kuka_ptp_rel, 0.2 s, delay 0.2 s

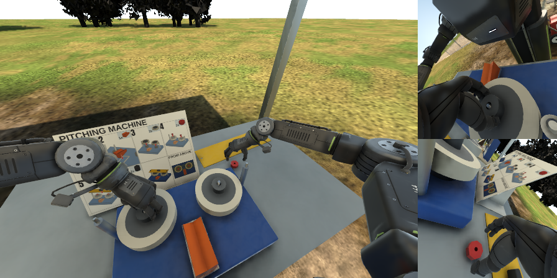R joints 82 53 -95 89 114 -52 -52, 534 -190 56, 0 0 -100, 23 97 0, 61, tips 13 2 105, 20 76 106, 5 76 106, -9 34 55, -18 33 50. L joints 121 61 -123 134 130 -54 -61, 308 133 156, -1 1 -100, 42 91 0, 34, tips 12 -15 105, 20 -62 105, 4 -61 105, -8 -35 47, -18 -35 43. Torso joints 645. Base. Camera 138 -11 542, 74 -10 -66, -13 -99 0

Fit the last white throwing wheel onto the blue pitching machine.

R: PTP_REL {A1 -0.01, A2 -0.04, A3 0.00, A4 -0.06, A5 0.01, A6 -0.02, A7 -0.02}
R: GRIP(61.4)
L: PTP_REL {A1 -0.08, A2 0.03, A3 -0.01, A4 -0.05, A5 -0.03, A6 -0.02, A7 -0.08}
L: GRIP(19.0)
